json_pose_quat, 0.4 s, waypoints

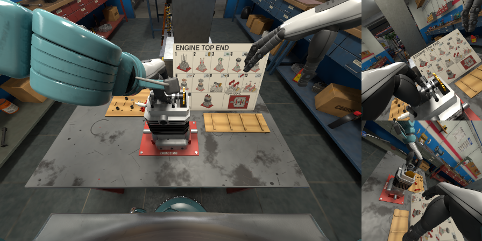R 432 -216 329, 0 0 -100, 50 87 0, 96, tips 16 -12 123, 21 105 124, 4 106 126. L 433 37 261, 16 -26 -95, -98 3 -17, 6, tips 15 -32 124, 15 -61 125, 6 -45 62. Base. Head 0 55. Camera 181 0 495, 57 0 -82, 0 -100 0
{"right": {"position": [0.432, -0.216, 0.329], "rotation": [0.000, -0.260, -0.966, 0.001], "gripper": 0.096, "thumb": [0.016, -0.012, 0.123], "index": [0.021, 0.105, 0.124], "middle": [0.004, 0.106, 0.126]}, "left": {"position": [0.433, 0.037, 0.261], "rotation": [0.032, 0.681, -0.716, 0.149], "gripper": 0.006, "thumb": [0.015, -0.032, 0.124], "index": [0.015, -0.061, 0.125], "middle": [0.006, -0.045, 0.062]}, "base": [0.000, 0.000, 0.000], "head": [0.001, 0.959]}

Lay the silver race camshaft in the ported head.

{"right": {"position": [0.431, -0.216, 0.329], "thumb": [0.016, -0.013, 0.123], "index": [0.021, 0.106, 0.124], "middle": [0.004, 0.107, 0.126]}, "left": {"position": [0.433, 0.037, 0.259], "gripper": 0.000, "thumb": [0.018, -0.050, 0.118], "index": [0.019, -0.041, 0.117], "middle": [0.006, -0.044, 0.063]}, "head": [-0.001, 0.960]}
